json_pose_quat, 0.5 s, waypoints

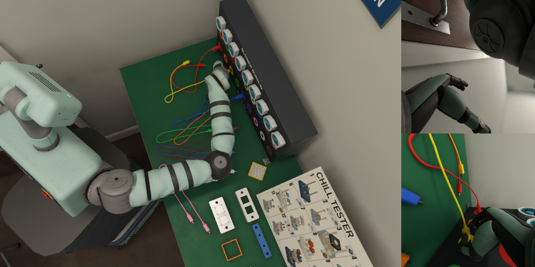R 721 -185 853, 54 -27 -79, 47 88 2, 3, tips 16 28 91, 15 49 92, 6 38 53. L 238 229 1001, 48 -50 72, -5 -83 -55, 81, tips 13 10 103, 18 -89 104, 3 -90 105. Base. Camera 187 -480 1875, 24 20 -95, 63 -78 0
{"right": {"position": [0.721, -0.185, 0.853], "rotation": [0.314, 0.231, 0.918, -0.070], "gripper": 0.003, "thumb": [0.016, 0.028, 0.091], "index": [0.015, 0.049, 0.092], "middle": [0.006, 0.038, 0.053]}, "left": {"position": [0.238, 0.229, 1.001], "rotation": [0.049, -0.243, 0.285, -0.926], "gripper": 0.081, "thumb": [0.013, 0.010, 0.103], "index": [0.018, -0.089, 0.104], "middle": [0.003, -0.090, 0.105]}, "base": [0.000, 0.000, 0.000]}

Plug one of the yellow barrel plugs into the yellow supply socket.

{"right": {"position": [0.733, -0.196, 0.852], "rotation": [0.315, 0.231, 0.918, -0.071], "gripper": 0.000, "thumb": [0.018, 0.050, 0.076], "index": [0.020, 0.029, 0.077]}, "left": {"position": [0.238, 0.230, 1.001]}}
